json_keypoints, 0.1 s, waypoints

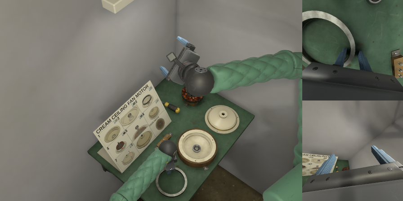R 660 41 1617, 89 -35 -31, -2 -69 72, 110. L 607 115 874, 0 0 -100, 87 -50 0, 36. Camera 117 604 2392, 46 -39 -80, -68 -73 -4
{"right": {"points": [553.5, 82.2, 1654.1, 661.1, 85.7, 1570.2, 658.5, -4.4, 1663.8]}, "left": {"points": [607.0, 114.5, 994.2, 631.5, 100.4, 874.3, 582.8, 128.6, 874.2]}}

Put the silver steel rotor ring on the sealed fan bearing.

{"right": {"points": [554.3, 82.6, 1653.5, 661.9, 86.2, 1569.6, 659.3, -3.9, 1663.3]}, "left": {"points": [607.2, 114.9, 994.4, 616.1, 109.5, 874.4, 598.6, 119.8, 874.4]}}
